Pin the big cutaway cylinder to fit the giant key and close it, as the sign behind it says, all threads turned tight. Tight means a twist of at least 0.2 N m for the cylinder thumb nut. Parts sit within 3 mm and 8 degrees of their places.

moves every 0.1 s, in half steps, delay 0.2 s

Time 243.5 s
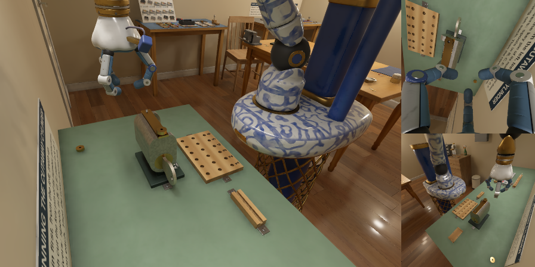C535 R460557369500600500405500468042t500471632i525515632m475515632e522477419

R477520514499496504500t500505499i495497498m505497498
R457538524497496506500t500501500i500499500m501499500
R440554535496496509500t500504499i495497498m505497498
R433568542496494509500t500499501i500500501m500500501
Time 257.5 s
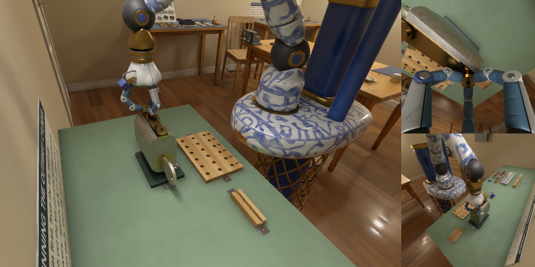C535 R465586398500600500443500582019t500481631i516509631m485509631e526475421

R502500500502622500500t500501499i497499499m503498499e506498481
R502500500502614500500t500499500i500499500m500501500
R502500500502572500500t500499500i501500500m499501500
R500500498500528500500t500498500i501501500m498501500
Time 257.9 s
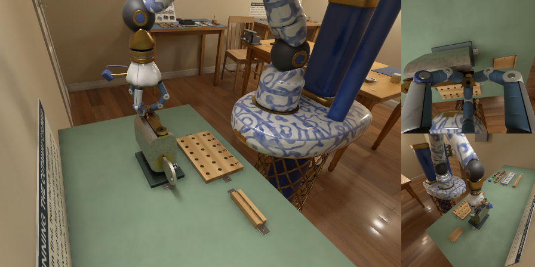C535 R465586398500600500528500596020t500481631i516509632m485509632e528474416

R500500500t500498500i501502500m498501500
Rt500497500i501502500m497501500
Ri502502499
R500500500500492500500t500499500
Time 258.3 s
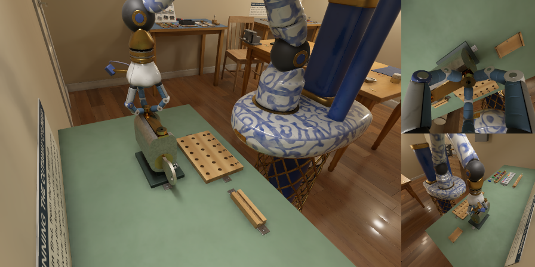C535 R465586398500600500558500582025t500479632i519509632m484510632e528474415

R500500500500450500500i501501500m498501500
R500500500500404500500t500499501m498501500
R500498500500382500500
R500498500498378500500i500500501
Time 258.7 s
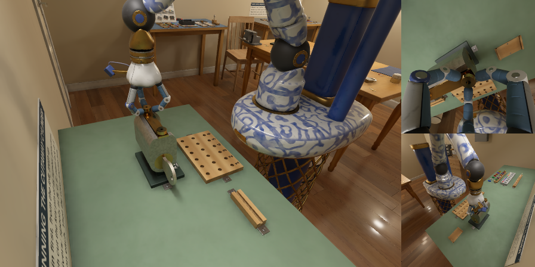C535 R465587398500600500545500589029t500477632i520511631m481511632e528474415

R500500502498378500500
R500500502498376500500e491502533
R500500500498376500500
R500500500498378500500
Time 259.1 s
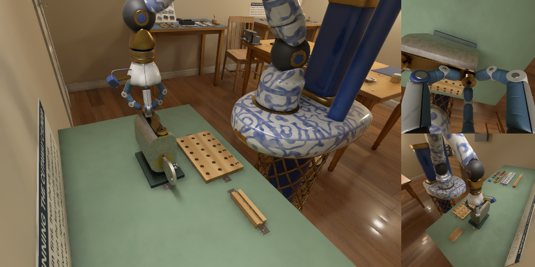C535 R465586398500600500461500592031t500476632i520512632m480512632e527474420

R500500500498376500500
R500498500500378500500
R498498502500378500500e488508532
R500500500498376500500
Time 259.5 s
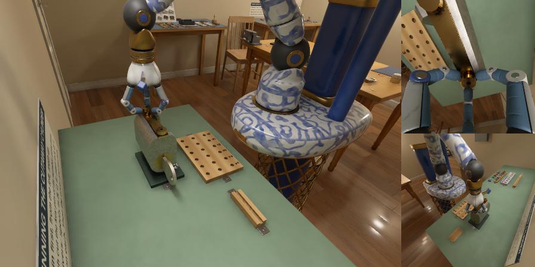C535 R466586398500600500403500526031t500476633i520512633m480512632e525475426

R500500500498378498500
R500500500500378500500
R498500500500378500500
R500500500500378500500
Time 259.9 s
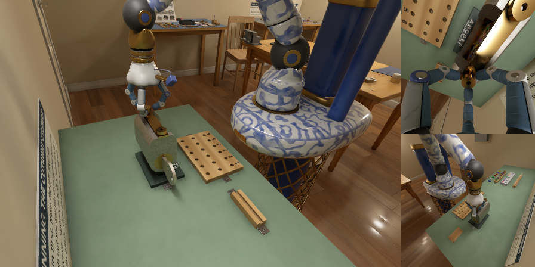C535 R466586398500600499419500441031t500476633i520512633m480512632e523477432

R500500500500378500500e484516538
R500500500498376498500
R500498502498376498500
R500500500500378500500
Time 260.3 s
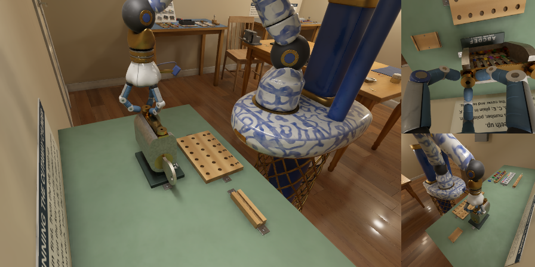C535 R465586398500600500495500400031t500476633i520512633m480512632e520479439

R500500500500378500500
R500500500500376500500e482528539
R498500500498378500500
R500500500498378500500t500503500i498499500m502499500
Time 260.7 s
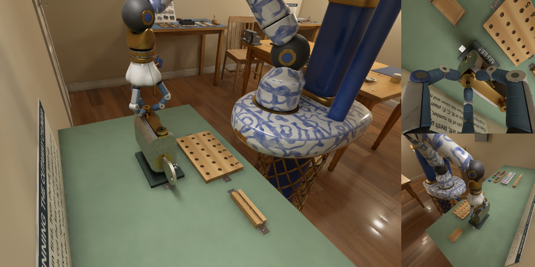C535 R465586398501600501582500443031t500476633i520512633m480512632e516485449

R500500500500378500500t500505500i496498500m504497500
R500500500500388500500t500505500i496498500
R500498500500426500500t500504500i496498500m504497500
Rt500503500i496498500m502499500
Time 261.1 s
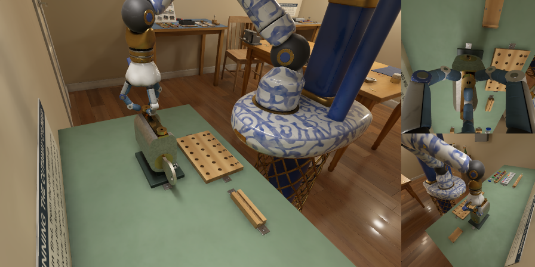C535 R465586398500600500599500517027t500478633i519511633m481511632e513490454

R500500500500496500500t500500499i498499499m502499499
Rt500502497i495497496m507497496
R500500500500508500500t500504496i493495494m509496494
R500500500500550500500t500504498e506490491
